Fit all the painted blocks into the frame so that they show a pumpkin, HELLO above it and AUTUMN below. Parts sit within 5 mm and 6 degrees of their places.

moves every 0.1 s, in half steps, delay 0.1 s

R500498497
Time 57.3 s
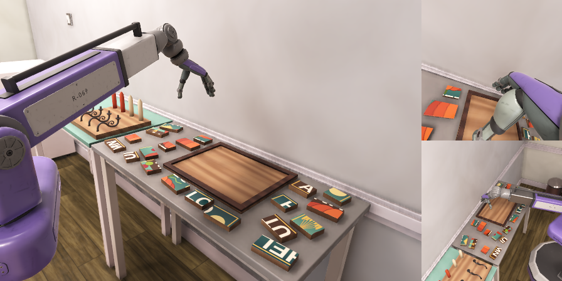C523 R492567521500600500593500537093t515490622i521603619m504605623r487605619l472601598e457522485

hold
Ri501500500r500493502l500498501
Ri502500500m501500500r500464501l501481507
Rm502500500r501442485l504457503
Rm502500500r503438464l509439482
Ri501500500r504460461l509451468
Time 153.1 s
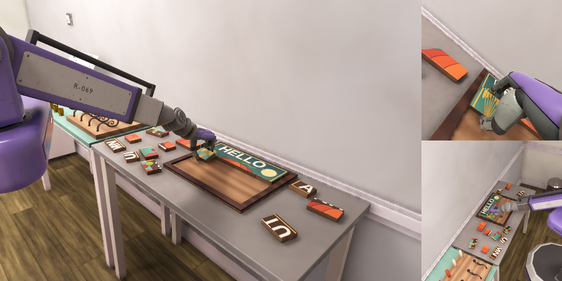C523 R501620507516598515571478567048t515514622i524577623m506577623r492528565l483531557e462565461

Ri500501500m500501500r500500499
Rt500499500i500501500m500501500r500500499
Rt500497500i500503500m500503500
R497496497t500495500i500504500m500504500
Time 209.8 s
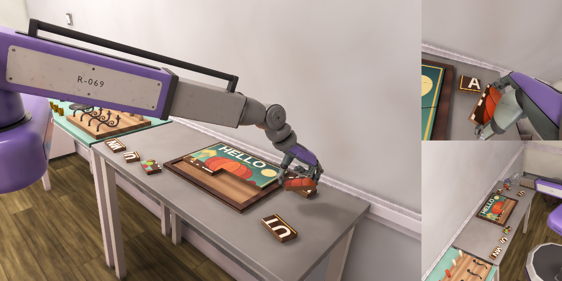C523 R566608441500600499597500523086t515499622i524600620m506599623r492528565l483531557e517550422

R446498530501428501500
R446498530501430501500
R446498530501428501500
R446500530501428501500
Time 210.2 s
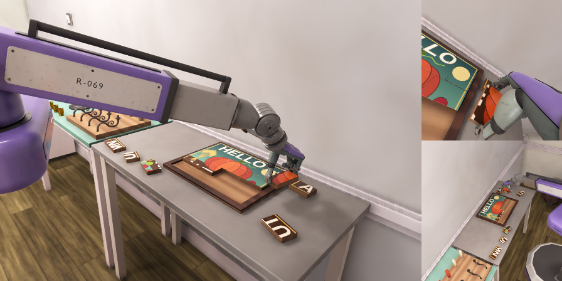C523 R556608447500600499576500565086t515499622i524600620m506599623r492528565l483531557e514550419

R446500530501428501500
R446500530503430503500
R444498531503428503500
R446498530503428503500
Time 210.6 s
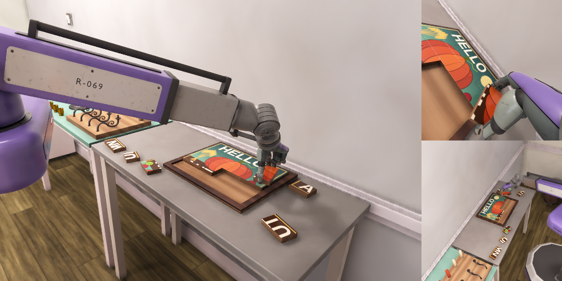C523 R546608453501600499538500592086t515499622i524600620m506599623r492528565l483531557e516550419

R444498531500428503500
R446498530500428503500t499512500r500501498l501500500
R444498531500428503500
R446502530500430503500
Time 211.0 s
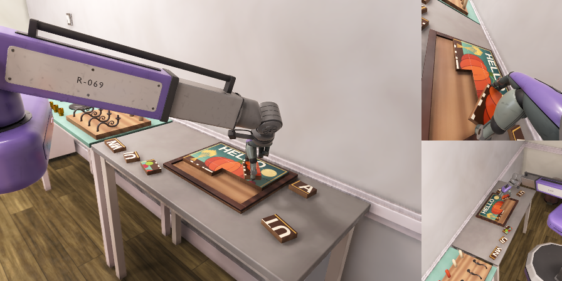C523 R535608459501600499491501600086t515499622i524600620m506599623r492529564l483531557e519550425

R444510531500430503500
R447518528500432503500
R451526524500438503500
R463526519500450503500
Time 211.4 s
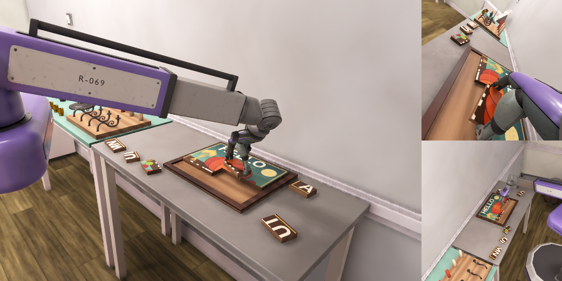C523 R525610465501600500449501586086t514499622i524600620m506599623r492529564l483531556e520553435

R474524514500466503500
R484514507500482503500
hold
R496500498500498500500
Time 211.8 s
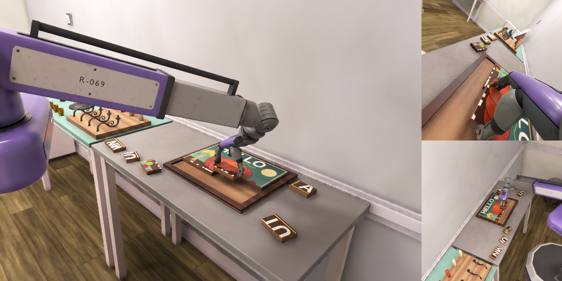C523 R520614468500600500432500573086t514499622i524600620m506599623r492529564l483531556e521556440

hold
hold
R497510497506500506500
R496520496511500509500
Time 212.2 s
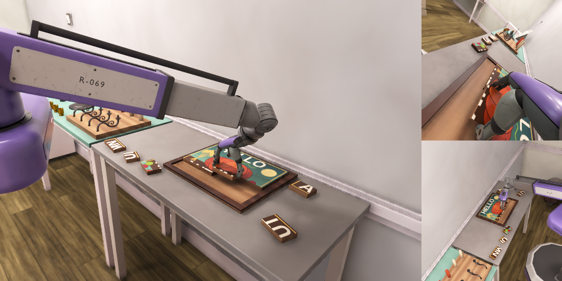C523 R520614468500600500431500573086t514499622i524600620m506599623r492529564l483531556e521556440

R497524494514500512500
R500518494512500510500
R503512500508500509500t501512501i501496501m499491500
R503506506t501509501i500497501m499493501
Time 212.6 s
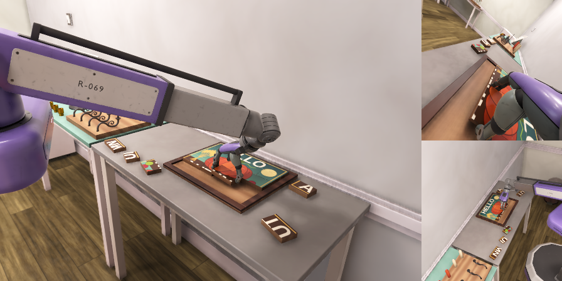C523 R520619468493599508432489572086t514499622i524600620m506599623r492529564l483531556e524564436

R501500507t500503500i500499500m500498500r500500499
Rt499500500i499500500m500501500r500501500
Rt499500500r499500500
R497498500t499500500m500502500r499500500
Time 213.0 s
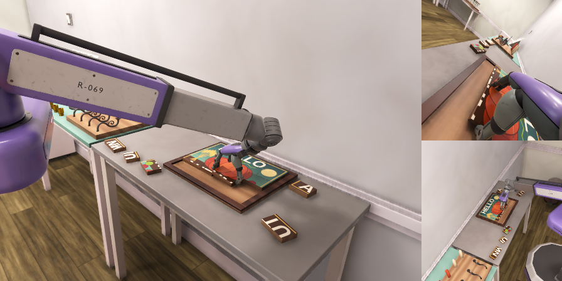C523 R520620469491599508432488572088t515497622i523600620m506600623r492529565l483531556e525564437

Rt500499500r500500499
Rm500502500r500500499
Ri501500500
Rt499500500
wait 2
Ri500499500
R500498497
R502496496i500498501
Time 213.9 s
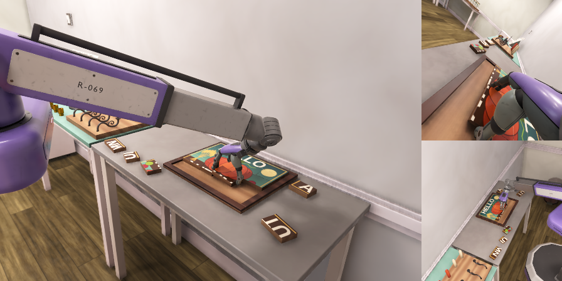C523 R520620469491599508432488572090t514495622i524599620m506602623r492529564l483531556e524564437

R503496494
R503496494i500499500r500500501l500500502
Rt501497500i500501500r499501505l500500506
Ri500502499r499501506l499500509
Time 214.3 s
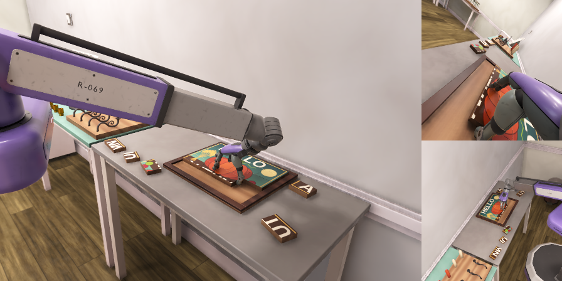C523 R520619468491599509432488572090t514496622i524598621m506602623r492529565l483531557e525564437

Ri500503499l500500506
Rr500501503l500500506
R499490499r500501503l501500505
R499474499r500501503
